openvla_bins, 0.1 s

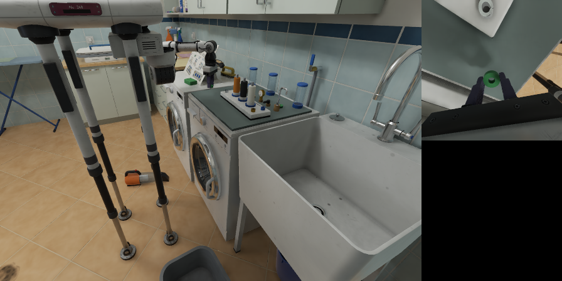R -1 -354 1288, 0 84 54, -43 49 -76, 33. Base. Camera 1307, -1 -85 -53

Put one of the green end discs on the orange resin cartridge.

139 123 114 127 123 124 0 128 128 128
